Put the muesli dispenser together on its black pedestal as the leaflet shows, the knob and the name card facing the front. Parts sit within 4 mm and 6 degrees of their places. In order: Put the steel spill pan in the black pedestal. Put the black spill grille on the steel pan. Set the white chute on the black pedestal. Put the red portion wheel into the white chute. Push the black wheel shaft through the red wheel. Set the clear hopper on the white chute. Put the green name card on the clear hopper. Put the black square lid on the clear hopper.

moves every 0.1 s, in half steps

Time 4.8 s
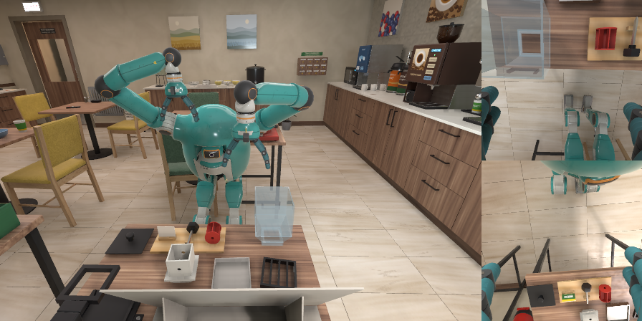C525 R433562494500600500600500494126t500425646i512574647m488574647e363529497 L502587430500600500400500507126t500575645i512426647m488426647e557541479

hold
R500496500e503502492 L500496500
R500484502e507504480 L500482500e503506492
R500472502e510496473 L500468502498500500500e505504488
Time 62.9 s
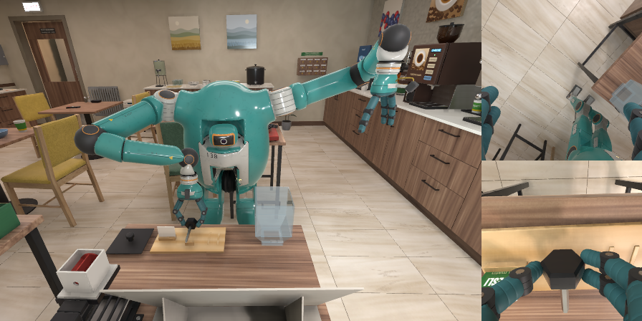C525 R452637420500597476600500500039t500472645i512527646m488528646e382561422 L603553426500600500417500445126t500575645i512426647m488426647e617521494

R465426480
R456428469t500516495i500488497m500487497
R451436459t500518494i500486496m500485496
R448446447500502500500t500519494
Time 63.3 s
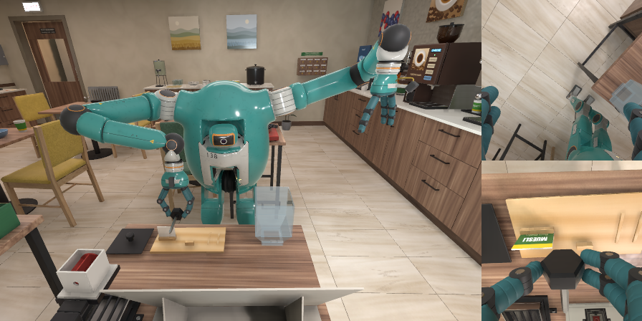C525 R442622412500597476600500500038t500472645i512527646m488528646e371546428 L603553426500600500417500445126t500575645i512426647m488426647e617521494

R446456438
R445468434500502500500
R443476430e472472532
R443480430498502500500e478476528
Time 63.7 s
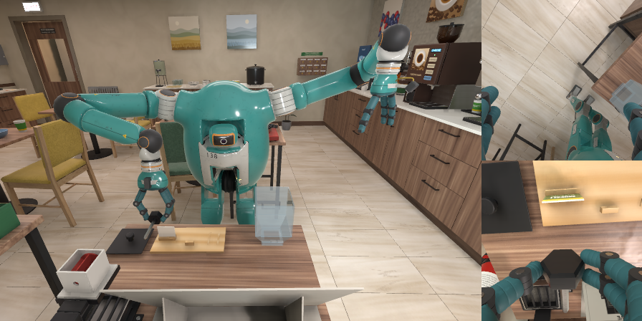C525 R430615397500597476600499499038t500472645i512527646m488528646e363538436 L603553426500600500417500445126t500575645i512426647m488426647e617521494

R441480430
R439482432
R439480434
R448482441
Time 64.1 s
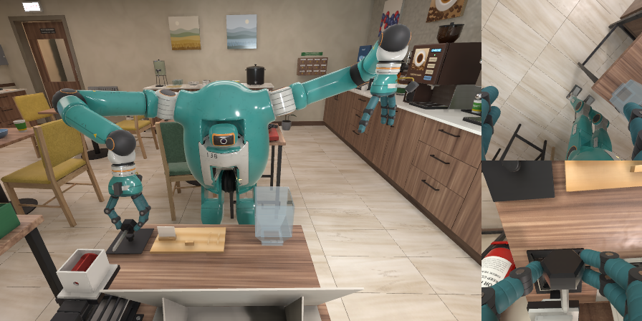C525 R416611382500597475600500498038t500472645i512527646m488528646e360536441 L603553426500600500417500445126t500575645i512426647m488426647e617521494

R461486455
R478492475
R493498492
hold
hold
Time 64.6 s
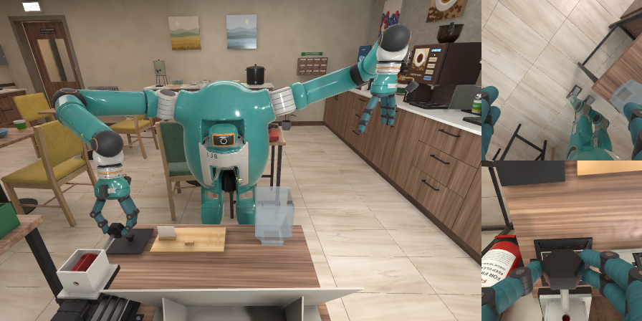C525 R413610377500597475600500498038t500472645i512527646m488528646e359536441 L603553426500600500417500445126t500575645i512426647m488426647e617521494

R501498492496502500500
R503498482494504500500
R503500478
R501500478
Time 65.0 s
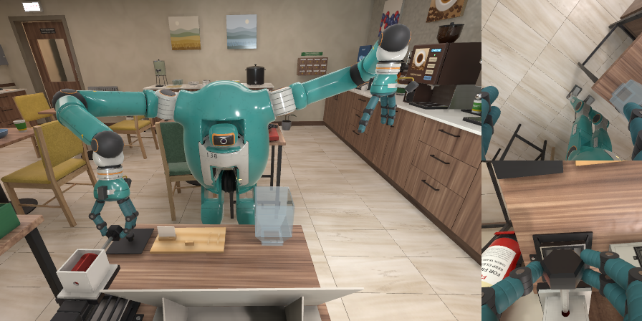C525 R413609374499596472600500496038t500472645i512527646m488528646e360536440 L603553426500600500417500445126t500575645i512426647m488426647e617521494

R498500476
R498498474t500516495i500488497m500488497
R498498470t500513497i500491498m500490498
R500500466
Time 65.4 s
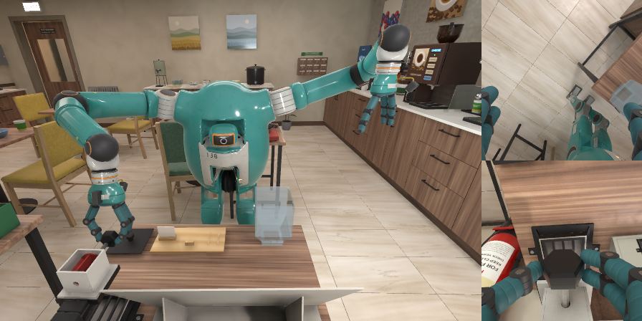C525 R413609368499596472600500496038t500472645i512527646m488528646e363537437 L603553426500600500417500445126t500575645i512426647m488426647e617521494

R500500468i500490498
R498500470e515498483
R498500472
R500498476
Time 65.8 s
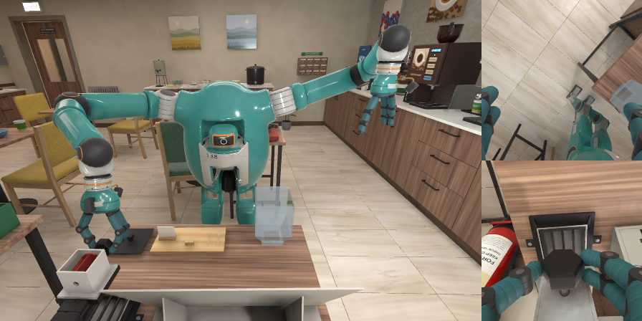C525 R412610361499596473600500496039t500472646i512528646m488528646e366538433 L603553425500600500417500445126t500575645i512426647m488426647e617522494

R500496476
R499500480
R499502488t500512497i500491498m500490498
hold
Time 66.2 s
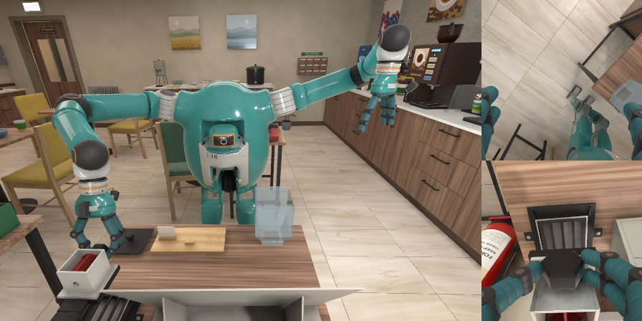C525 R412609357499596472600500496039t500472646i512528646m488528646e368539431 L603553426500600500417500445126t500575645i512426647m488426647e617522494

Rm500491498
Rm500490498
Rt500510497i500493498m500492498
Rt500503499i500497499m500497499
Rt500499500i500501500m500501500
Rt500498500i500502500m500502500
